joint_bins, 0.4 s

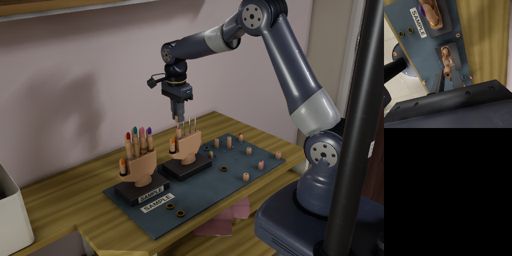R joints -9 41 68 0 70 -82, 580 83 232, 0 0 -100, 100 1 0, 19. Torso joints 550. Base. Camera -308 746 745, 69 -56 -45, -64 -77 -3

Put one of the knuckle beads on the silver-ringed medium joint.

128 134 133 128 117 128 0 128 128 128 128
